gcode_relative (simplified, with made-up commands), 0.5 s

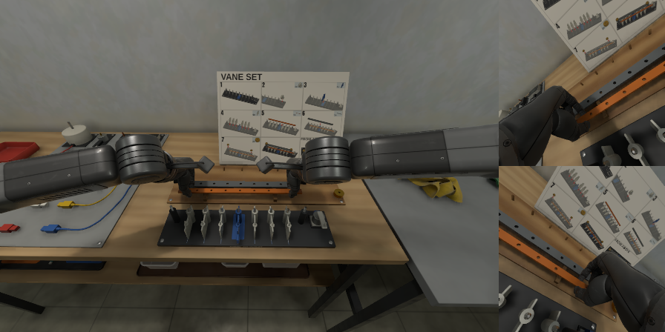R 515 -115 864, 0 0 -100, 100 -1 0, 2, tips 15 35 124, 16 60 125, 6 43 71, -10 40 62, -21 39 56. L 519 165 863, 0 0 -100, -100 1 0, 3, tips 15 -33 124, 16 -58 125, 6 -44 70, -10 -40 62, -21 -39 56. Base. Head 0 32. Camera 170 0 1265, 74 0 -67, 0 -100 0

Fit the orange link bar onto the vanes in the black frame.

T1 G91 G1 X-58.9 Y-19.6 Z50.8 A0.0 B0.0 C0.0 S0.0
T1 M100 (middle) 0.1 0.2 -4.2
T1 M100 (ring) 0.2 0.8 -4.0
T1 M100 (little) -1.0 1.1 -3.0
T2 G91 G1 X-59.2 Y-20.5 Z50.9 A0.0 B0.0 C0.0 S0.0
T2 M100 (index) 0.5 1.2 -0.2
T2 M100 (middle) 0.1 -0.2 -3.3
T2 M100 (ring) 0.1 -0.8 -3.3
T2 M100 (little) -0.7 -0.9 -2.6
